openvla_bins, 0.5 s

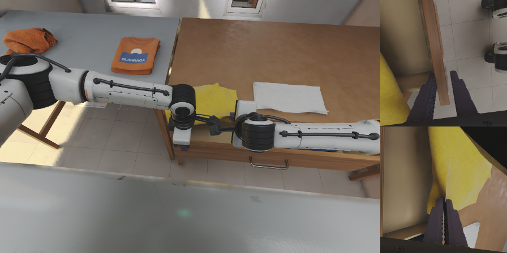R 159 -37 596, 6 -21 98, 6 -97 -21, 4. L -20 65 614, -1 50 87, -10 86 -49, 26. Base. Head 6 60. Camera 671, 0 -50 -87

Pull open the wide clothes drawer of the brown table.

129 116 135 128 128 128 0 128 128 128 128 128 128 52 113 128 128 128 128
